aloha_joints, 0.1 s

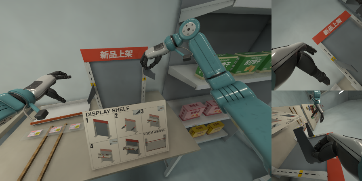R joints 88 33 -36 80 86 -85 -53, 611 -178 413, 47 9 -88, 8 99 15, 0, tips 17 40 123, 22 52 125, 4 57 124. L joints 54 60 -36 126 25 -48 51, 582 230 353, 68 -19 -71, -68 19 -71, 96, tips 15 12 123, 21 -106 124, 4 -106 125. Torso joints 277. Base. Head -12 35. Camera 166 -20 589, 80 -17 -57, -21 -98 0
[0.937, 1.055, -0.623, 2.203, 0.435, -0.845, 0.882, 1.00, 0.015, 0.012, 0.123, 0.021, -0.106, 0.124, 0.004, -0.106, 0.125, 1.535, 0.577, -0.628, 1.400, 1.500, -1.481, -0.917, 0.00, 0.017, 0.040, 0.123, 0.022, 0.052, 0.125, 0.004, 0.057, 0.124, 0.277, 0.000, 0.000, 0.000, -0.209, 0.610]

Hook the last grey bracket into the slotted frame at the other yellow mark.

[0.933, 1.060, -0.621, 2.205, 0.436, -0.840, 0.884, 1.00, 0.015, 0.012, 0.123, 0.021, -0.106, 0.124, 0.004, -0.106, 0.125, 1.538, 0.576, -0.629, 1.403, 1.498, -1.482, -0.912, 0.00, 0.019, 0.054, 0.117, 0.020, 0.041, 0.120, 0.004, 0.055, 0.123, 0.277, -0.001, -0.021, 0.000, -0.209, 0.610]
